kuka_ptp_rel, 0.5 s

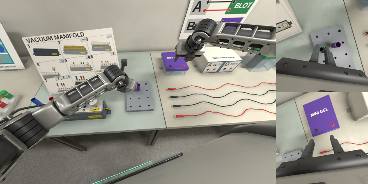R joints 73 71 -85 105 -122 66 61, 498 -388 165, 43 -16 -89, -35 -94 0, 50. L joints 51 6 -73 81 -145 67 29, 484 -98 65, 37 -33 -87, -66 -75 0, 17. Torso joints 474. Base. Head -18 54. Camera 110 -23 538, 56 -18 -81, -31 -95 0

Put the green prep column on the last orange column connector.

L: PTP_REL {A1 1.39, A2 10.93, A3 4.33, A4 15.20, A5 2.60, A6 8.22, A7 4.34}
L: GRIP(14.3)
